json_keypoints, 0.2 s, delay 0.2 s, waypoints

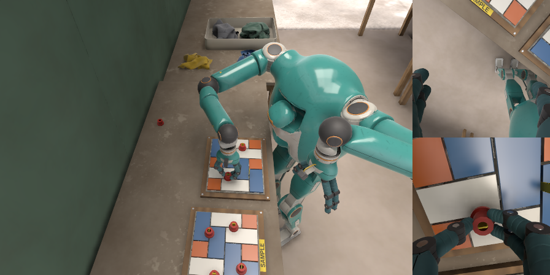R 428 35 57, 1 1 -100, -76 65 0, 16, tips 0 -17 145, 12 15 146, -12 18 147. L 322 346 284, 0 0 -100, 0 -100 0, 126, tips 0 75 145, 12 -74 147, -12 -74 147. Base. Camera 782 627 995, -29 -63 -72, -89 46 -5
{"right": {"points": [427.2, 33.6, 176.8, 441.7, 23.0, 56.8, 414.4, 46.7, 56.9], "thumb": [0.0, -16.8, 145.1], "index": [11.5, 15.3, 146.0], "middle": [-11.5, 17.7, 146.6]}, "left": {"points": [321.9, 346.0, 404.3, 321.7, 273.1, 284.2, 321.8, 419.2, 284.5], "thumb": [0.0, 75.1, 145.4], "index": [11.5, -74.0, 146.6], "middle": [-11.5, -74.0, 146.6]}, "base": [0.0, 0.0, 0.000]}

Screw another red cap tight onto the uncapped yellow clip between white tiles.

{"right": {"points": [424.8, 33.7, 175.4, 427.0, 24.3, 55.3, 425.4, 45.7, 55.5], "thumb": [0.0, 1.1, 137.2], "index": [11.5, 2.5, 141.0], "middle": [-11.5, 0.8, 139.7]}, "left": {"points": [322.0, 345.5, 404.9, 321.7, 272.7, 284.7, 321.9, 418.8, 285.0]}, "base": [0.0, 0.3, 0.000]}
